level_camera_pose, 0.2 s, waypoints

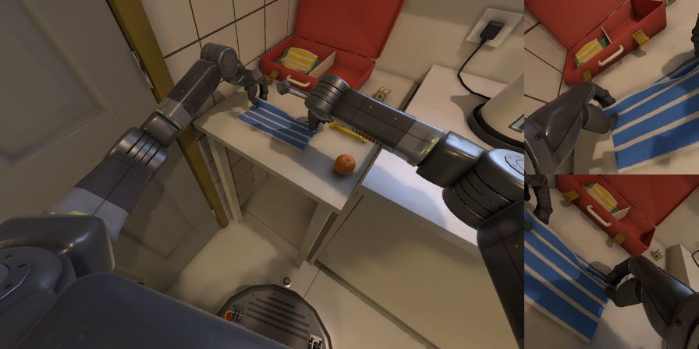R 142 459 496, -7 99 9, 43 -5 90, 1, tips 15 41 123, 23 56 125, 6 57 124, -10 41 60, -22 41 53. L -24 459 616, 9 100 0, -58 5 -81, 2, tips 16 -40 122, 23 -57 124, 6 -58 124, -10 -42 59, -21 -40 53. Base. Head 19 50. Camera 1320, -2 82 57, 100 3 0
R535615374493599509543495590001t500500500i500500500m500500500r500500500l500500500 L494615404509600500442505419002t500500500i500500500m500500500r500500500l500500500 B500500500 E500500

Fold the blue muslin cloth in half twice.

R536615375493599510543494590020t500488501i500508501m500508501r500499506l500499506 L495615405509600501442506419021t499511502i500493501m500494501r500501507l500500505 E500499
